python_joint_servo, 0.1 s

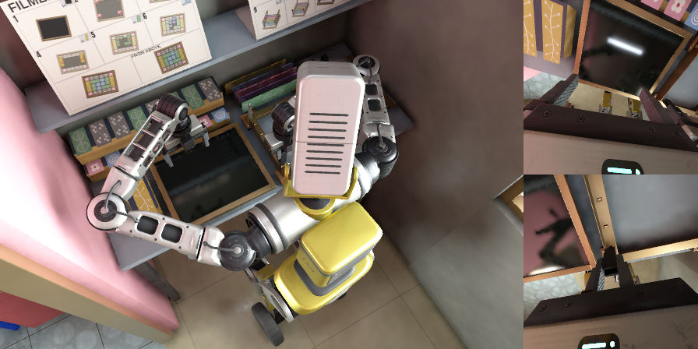R joints 87 38 -88 132 -92 92 -81, 299 -103 930, 1 0 -100, -10 -99 0, 21. L joints 109 44 -90 108 107 -98 65, 403 167 1053, 0 0 -100, 0 -100 0, 110. Torso joints 388. Base. Camera -214 311 2049, 39 -25 -89, -56 -83 -1
right.servo_j([1.524, 0.671, -1.538, 2.304, -1.602, 1.599, -1.405])
right.gripper.move(0.021)
left.servo_j([1.895, 0.775, -1.567, 1.884, 1.864, -1.717, 1.132])
left.gripper.move(0.110)
torso.move(0.388)
base.move(0.000, 0.000, 0.000)

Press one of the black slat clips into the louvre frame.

right.servo_j([1.496, 0.674, -1.563, 2.306, -1.646, 1.582, -1.397])
right.gripper.move(0.000)
